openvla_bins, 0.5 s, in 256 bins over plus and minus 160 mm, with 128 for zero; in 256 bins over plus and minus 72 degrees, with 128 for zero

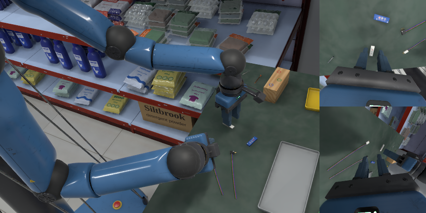R 144 118 884, 41 -1 91, -23 -97 9, 27. L 230 36 999, 15 70 70, -72 56 -40, 30. Camera 810, -16 -70 -70

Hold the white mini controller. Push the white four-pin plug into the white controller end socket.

131 125 149 161 103 215 74 128 128 128 128 128 128 82
